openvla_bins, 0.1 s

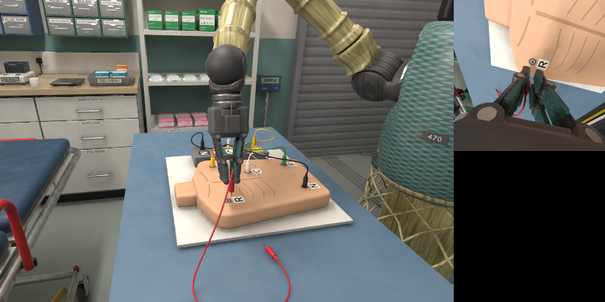R 6 51 645, 3 99 15, 98 -6 21, 11. Base. Camera 435, 3 -92 -40

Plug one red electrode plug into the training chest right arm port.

128 128 128 128 128 128 0 128 128 128
